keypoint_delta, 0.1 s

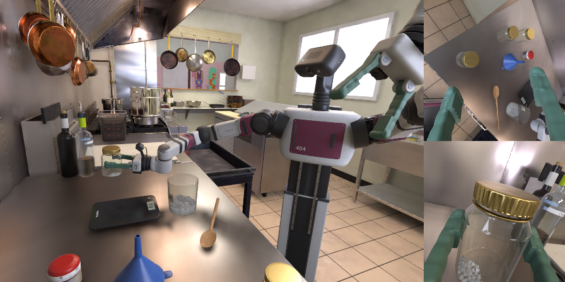R -395 319 887, -99 -7 -9, -8 -9 99, 76. L 247 34 374, -58 79 -18, -80 -60 -5, 90. Camera 456, 1 24 97, 100 -4 0

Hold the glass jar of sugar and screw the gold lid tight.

R508537520501507510498520478 L501500500500500499500500499
